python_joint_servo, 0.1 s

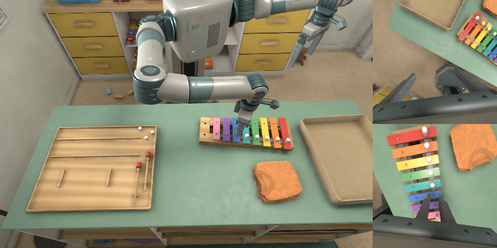R joints 102 22 -101 100 -80 82 34, 587 -51 885, 0 0 -100, 68 -74 0, 25. L joints 110 65 -81 127 -67 106 -100, 431 334 1026, 1 0 -100, 24 -97 0, 128. Torso joints 589. Base. Camera 960 -454 1658, -53 22 -82, 40 92 -1
right.servo_j([1.787, 0.385, -1.757, 1.747, -1.397, 1.428, 0.588])
right.gripper.move(0.025)
left.servo_j([1.915, 1.127, -1.405, 2.211, -1.163, 1.850, -1.745])
left.gripper.move(0.128)
torso.move(0.589)
base.move(0.000, 0.000, 0.000)

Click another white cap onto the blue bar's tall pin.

right.servo_j([1.812, 0.537, -1.780, 1.905, -1.403, 1.420, 0.591])
left.servo_j([1.914, 1.127, -1.406, 2.210, -1.165, 1.850, -1.747])
